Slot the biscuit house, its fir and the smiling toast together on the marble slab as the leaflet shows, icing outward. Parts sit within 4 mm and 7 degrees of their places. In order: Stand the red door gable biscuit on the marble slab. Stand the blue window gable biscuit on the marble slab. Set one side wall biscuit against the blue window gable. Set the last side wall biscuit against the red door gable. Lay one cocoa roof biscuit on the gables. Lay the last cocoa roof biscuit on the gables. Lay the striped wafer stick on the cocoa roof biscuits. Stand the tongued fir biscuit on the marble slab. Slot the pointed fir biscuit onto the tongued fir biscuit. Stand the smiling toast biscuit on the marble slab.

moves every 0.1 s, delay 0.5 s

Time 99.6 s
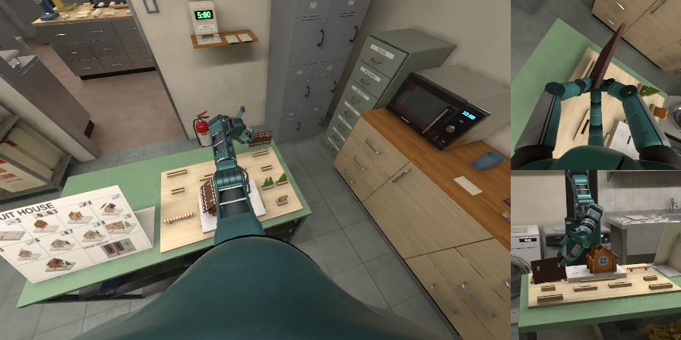C554 R500647411560576523535501406003t500485653i506504652m494503652e487604317

R499488496499498499500
R498477491498497497500
R497466484497495494500
R496459477496492492500
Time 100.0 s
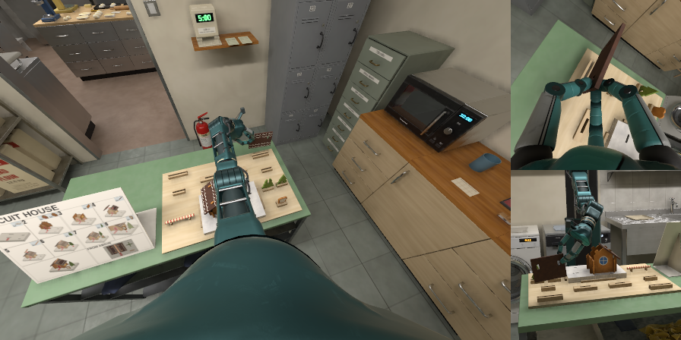C554 R500649411560576523535501406003t500485653i506504652m494503652e487604317

R494456470494489490500
R493457464492487488500
R492461460492485486500
R491465456492483485500
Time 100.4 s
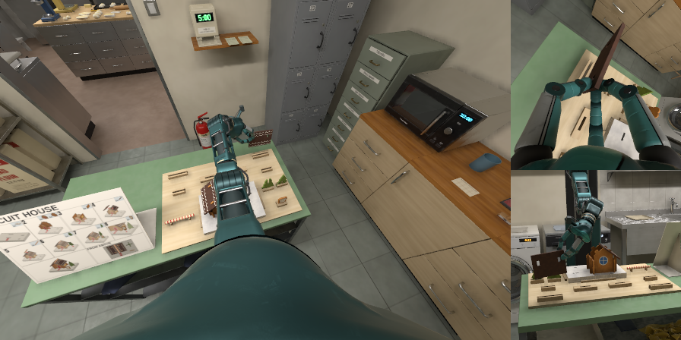C554 R499644409561576524537499407003t500485653i506504652m494503652e486606316

R491471452491480484500
R490476450491477483500
R489484449494474482500
R488492449496473482500
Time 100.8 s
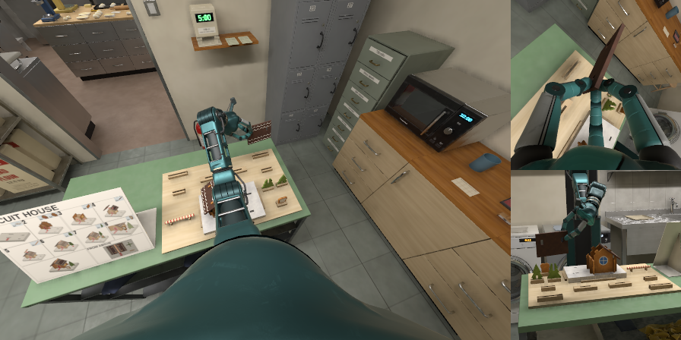C554 R497626398567569528550486415003t500485653i506504652m494503652e485614310

R487503450498472481500
R487512451499471482500
R489523454498473483500
R492532457495477485500
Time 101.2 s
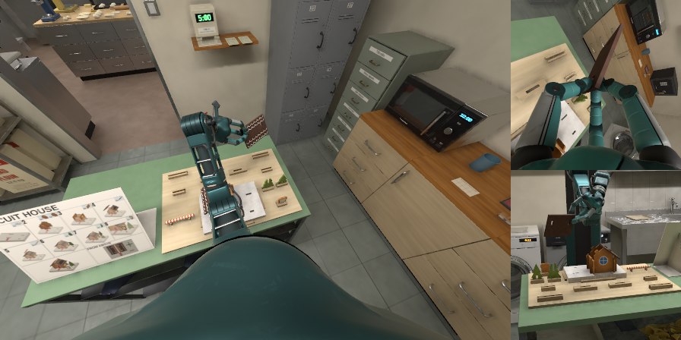C554 R492612376570555546570462440003t500485653i506504652m494503652e481625297

R495540461492481486500
R498544465490485487500
R500546467489487489500
R501545468490488491500
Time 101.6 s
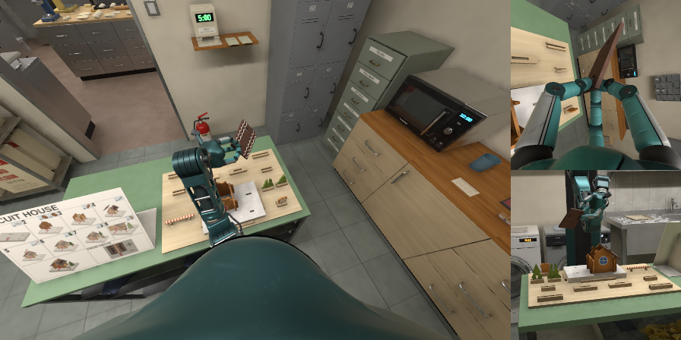C554 R487613358559541570576444469003t500485653i506504652m494503652e484635282

R501541471494489493500
R499535475499489496500
R495526483501493499500
R491517492
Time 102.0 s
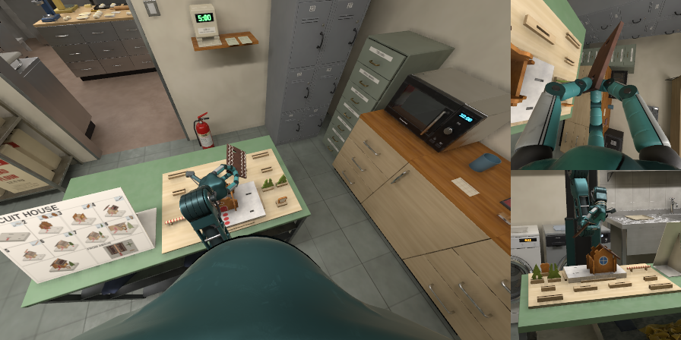C554 R484628341544538581568427497003t500485653i506504652m494503652e495644259

R493509498
R497503500500499500500
hold
hold
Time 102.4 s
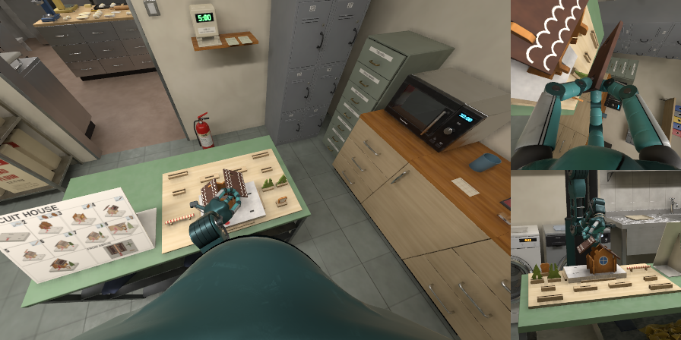C554 R484646329534541585559420515003t500485653i506504652m494503652e508646241

hold
R500500500
hold
hold
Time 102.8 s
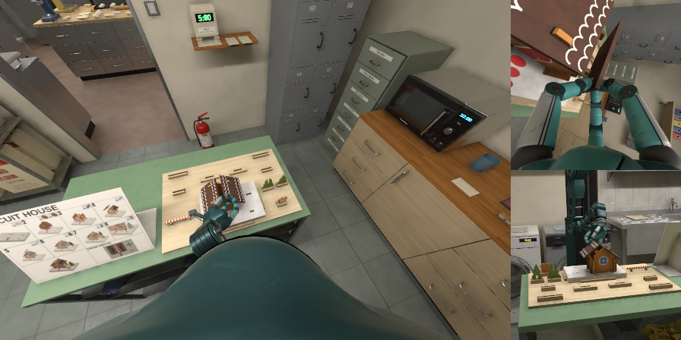C554 R481651327532540586558420516003t500485653i506504652m494503652e512645237

hold
hold
R498500500500500501500
R496501501
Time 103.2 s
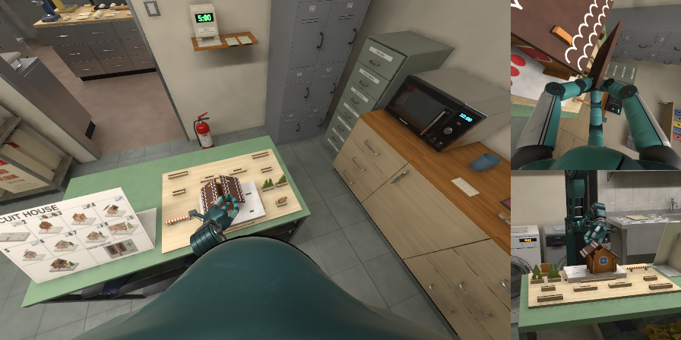C554 R481650327532540586558420516003t500485653i506504652m494503652e512645237

R495501502499500501500
R495501501
R496502500
R497503499
